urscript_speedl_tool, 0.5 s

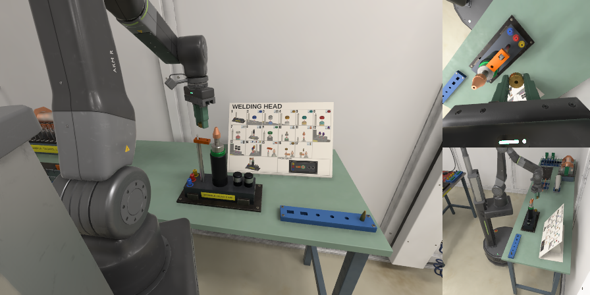R -79 240 645, 0 100 0, -62 0 78, 27. Base. Camera 504, -3 46 89, 100 6 0

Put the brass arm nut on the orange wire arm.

speedl(in_tool([0.070, -0.048, 0.006, 0.00, 0.00, -0.33]), a=5)
rq_move(220)
set_base([0.000, 0.000, 0.000])
